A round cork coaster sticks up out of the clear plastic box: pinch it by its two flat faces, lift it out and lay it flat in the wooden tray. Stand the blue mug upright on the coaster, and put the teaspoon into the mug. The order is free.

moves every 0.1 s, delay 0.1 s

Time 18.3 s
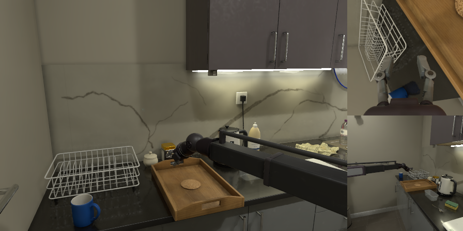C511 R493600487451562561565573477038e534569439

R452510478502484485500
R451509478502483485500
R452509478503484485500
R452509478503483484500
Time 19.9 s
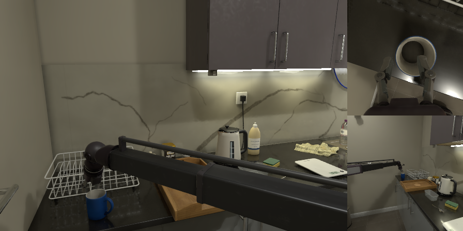C511 R417613451471589535577500564038e453569423

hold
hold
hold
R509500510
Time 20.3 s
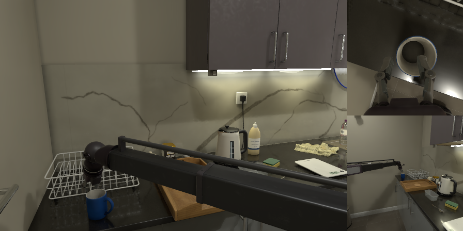C511 R417613451471589535577500564038e453569423

R519500520
R523500524
R520500521
R512500513501501500500
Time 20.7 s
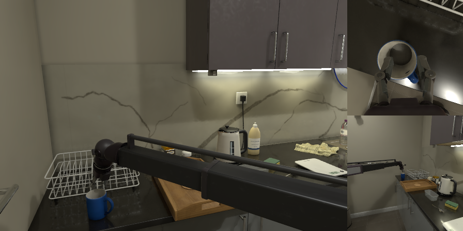C511 R424613459471589534577500564038e459569429

hold
R500500500500500500500
hold
hold
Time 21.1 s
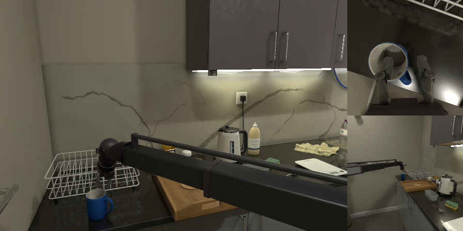C511 R426613462471589535577500563038e462569432

hold
R500505499e500505499
R500513500e500513499
R500520500e500519500
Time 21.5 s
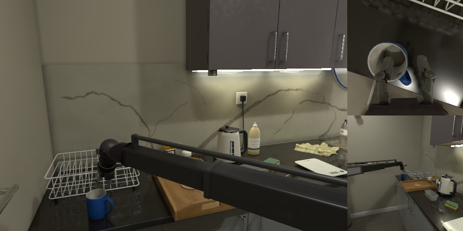C511 R427614462471589535577500563038e462570432

R500523500e500521500
R500521500e500521500
R500514500e500515500
R500505500e500506500
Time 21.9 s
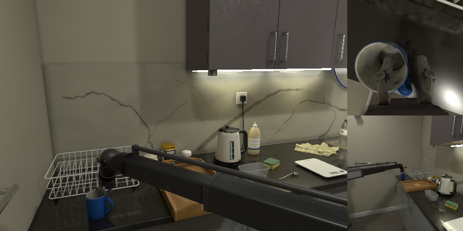C511 R426624462471589535577500563038e462579432

hold
hold
hold
R500500500500500500462
hold
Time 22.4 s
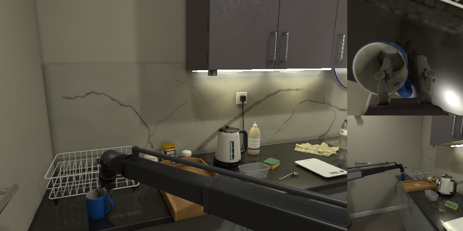C511 R426624462471589535577500563038e462581432

hold
hold
hold
hold
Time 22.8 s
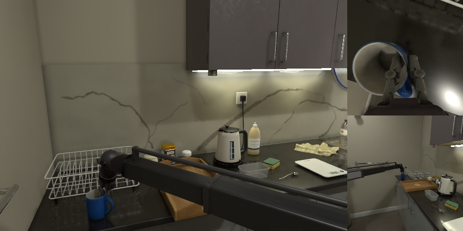C511 R426624462471589535577500563007e462581432

hold
hold
R500499500
R500494500e500494500
R500486500e500486500
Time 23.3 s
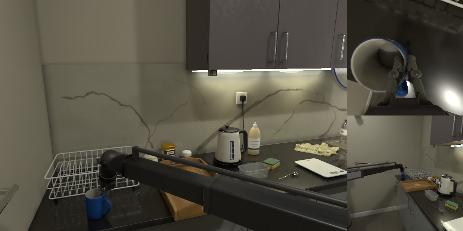C511 R426624462471589535577500563005e462581432

R500477500e501481499
R501471500e503478498
R501470499e503478497
R500471499e502479498
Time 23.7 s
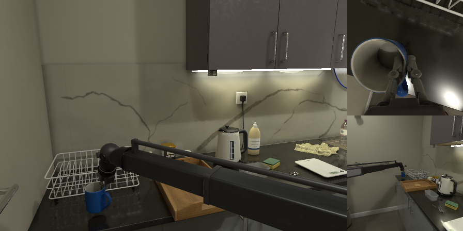C511 R426616462471589536577500563005e462573431

R500472500e500479500
R500476500e499478502
R501484500e499484502
Re499494502
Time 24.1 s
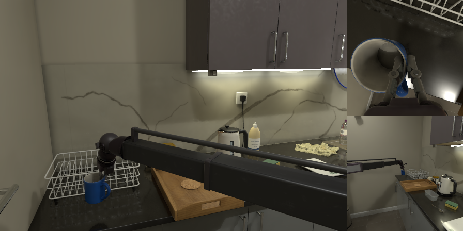C511 R426606462471589536577500563005e462563431

R500500500
hold
hold
hold
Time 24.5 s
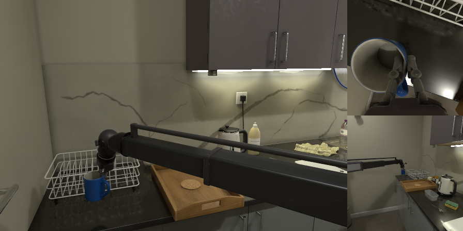C511 R426605462471589535577500563005e462561432

R513499503500501501500
R527500508500502501500
R540499512500503500500
R546499514500504500500
